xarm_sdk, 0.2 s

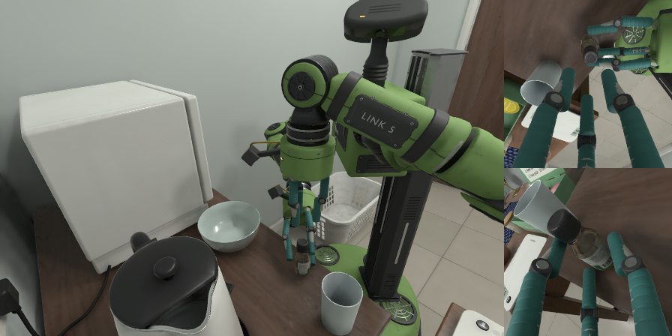R 279 404 856, 0 95 -31, 99 -4 -10, 47. L 286 419 977, 1 0 -100, 30 -95 0, 31. Camera 331 785 1272, 10 -87 -48, -99 -8 -6
right.set_servo_cartesian([279.2, 404.0, 856.4, -161.1, -71.2, 70.0])
right.set_gripper_position(388)
left.set_servo_cartesian([285.6, 419.3, 977.4, 179.7, -0.2, 17.4])
left.set_gripper_position(261)

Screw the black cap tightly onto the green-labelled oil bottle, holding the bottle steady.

right.set_servo_cartesian([278.6, 371.8, 870.4, -161.2, -71.1, 70.1])
left.set_servo_cartesian([285.5, 419.3, 995.4, 180.0, 0.2, 17.4])
